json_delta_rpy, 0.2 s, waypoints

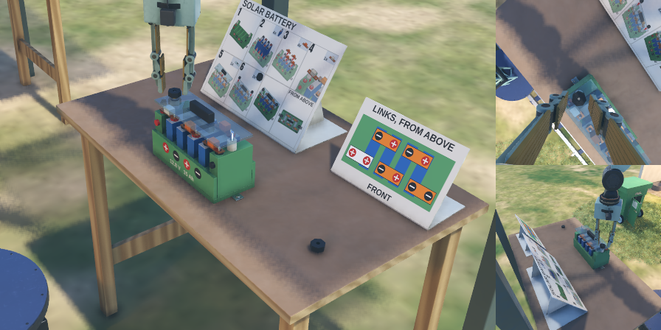R 518 -383 993, -1 0 -100, 71 -70 -1, 47. Base. Camera -320 -1713 1787, 53 65 -55, 79 -61 3

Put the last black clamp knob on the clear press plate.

{"arm": {"position": {"x": 1.5, "y": -5.7, "z": 29.2}, "rotation": {"roll": 0.0, "pitch": 0.0, "yaw": 5.3}, "grip": 0.31}, "base": {"forward": 0.0, "left": -0.7, "turn_left": 0.0}}
